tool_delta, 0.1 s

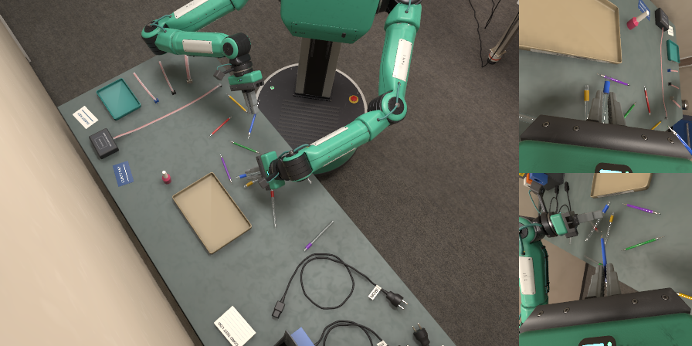R -19 1313 866, 25 69 -68, -71 61 35, 6. L -30 1402 677, -67 71 22, -29 -53 80, 10. Camera 1472, 0 90 44, 100 0 0

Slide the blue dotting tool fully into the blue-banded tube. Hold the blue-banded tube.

R507494491498501519494 L512510513504502483498
